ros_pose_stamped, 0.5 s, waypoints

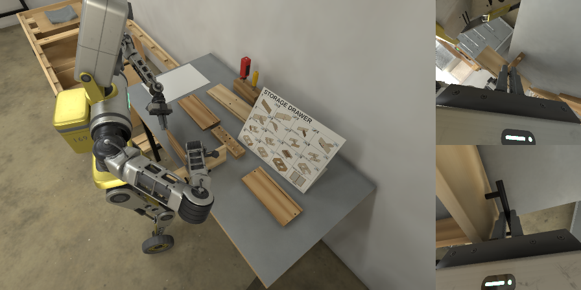R 301 -176 56, 0 0 -100, 30 -95 0, 11. L 202 138 71, -2 -88 -47, 83 25 -50, 6. Base. Camera 239 -709 1001, 17 57 -80, 96 -28 0
right_pose: {position: {x: 0.3010, y: -0.1759, z: 0.0564}, orientation: {x: 0.989, y: 0.150, z: -0.002, w: 0.000}}
right_gripper: {position: 0.0108}
left_pose: {position: {x: 0.2016, y: 0.1377, z: 0.0709}, orientation: {x: 0.408, y: 0.754, z: -0.458, w: 0.235}}
left_gripper: {position: 0.0062}
base: {forward: 0.0000, left: 0.0000, turn_left: 0.000}

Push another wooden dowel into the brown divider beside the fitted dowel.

right_pose: {position: {x: 0.3014, y: -0.1763, z: 0.0563}, orientation: {x: 0.989, y: 0.150, z: -0.002, w: 0.001}}
right_gripper: {position: 0.0000}
left_pose: {position: {x: 0.2102, y: 0.1080, z: 0.0684}, orientation: {x: 0.413, y: 0.751, z: -0.459, w: 0.233}}
left_gripper: {position: 0.0002}
base: {forward: -0.0001, left: 0.0000, turn_left: 0.000}
